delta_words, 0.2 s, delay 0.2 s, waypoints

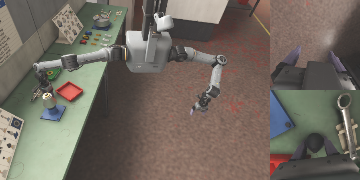R -606 1127 962, 0 100 0, -93 0 38, 56. L 625 1199 909, 0 100 0, -100 0 -9, 94. Base. Camera 2043, 6 72 69, 100 -8 0

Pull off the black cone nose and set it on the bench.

R right 0 tipaway 0 open 17 L right 0 B500500500
